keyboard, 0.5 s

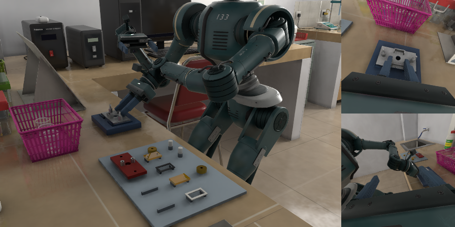R -116 207 1225, 41 20 -89, -90 -3 -43, 110. L -171 373 1003, -69 59 -42, -52 0 85, 32. Base. Camera 421, 0 36 93, 100 1 0

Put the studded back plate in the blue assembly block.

L> f5 x10
